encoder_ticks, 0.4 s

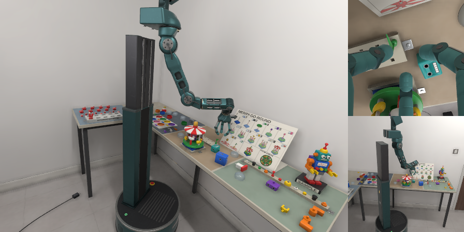R joints -19 20 75 39 -89 99, 456 206 914, 0 0 -100, 21 -98 0, 38, tips 0 -27 153, 24 14 152, -24 14 152. Torso joints 830. Base. Camera 558 -992 1391, -36 88 -32, 91 40 9
1826,2276,2902,2495,1034,3176,38,0,-27,153,24,14,152,-24,14,152,830,0,0,2048

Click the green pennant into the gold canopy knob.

1800,2278,2819,2500,989,3000,39,0,-28,153,23,14,151,-24,14,152,830,0,0,2048
